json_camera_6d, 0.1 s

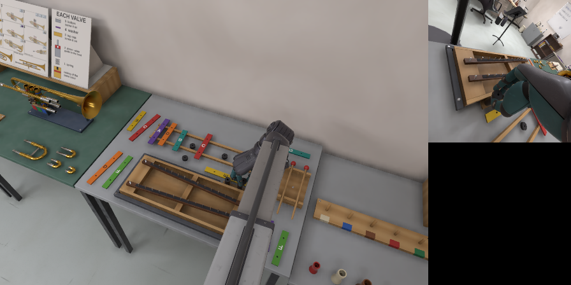R 105 136 1077, -1 64 77, -95 23 -20, 16, tips 15 31 122, 25 62 123, 6 62 122, -8 28 64, -17 31 56. Base. Camera 1000, 1 -65 -76
{"arm": {"position": [0.105, 0.136, 1.077], "rotation": [0.300, 0.738, -0.605, -0.954, 0.226, -0.197], "gripper": 0.016, "thumb": [0.015, 0.031, 0.122], "index": [0.025, 0.062, 0.123], "middle": [0.006, 0.062, 0.122], "ring": [-0.008, 0.028, 0.064], "little": [-0.017, 0.031, 0.056]}, "base": [0.000, 0.000, 0.000]}

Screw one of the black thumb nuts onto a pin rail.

{"arm": {"position": [0.102, 0.161, 1.051], "rotation": [0.641, 0.587, -0.494, -0.767, 0.487, -0.417], "gripper": 0.002, "thumb": [0.017, 0.048, 0.115], "index": [0.023, 0.053, 0.121], "middle": [0.006, 0.054, 0.119], "ring": [-0.008, 0.028, 0.064], "little": [-0.017, 0.031, 0.057]}, "base": [0.000, 0.000, 0.000]}
